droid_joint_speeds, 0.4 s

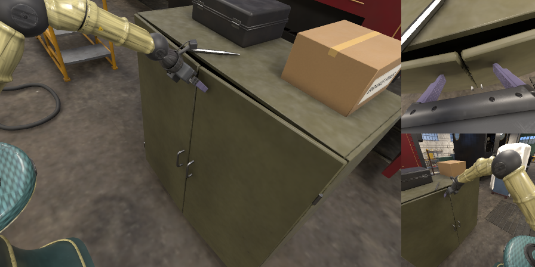R joints -5 37 -7 84 15 16 -12, 767 -1 1104, 70 0 -71, -1 -100 0, 110. Torso joints 689. Camera 273 -586 1577, 50 52 -69, 78 -62 11

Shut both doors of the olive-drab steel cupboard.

[-0.01, 0.09, -0.02, -0.17, -0.01, 0.08, 0.02, 0.00, 0.000]
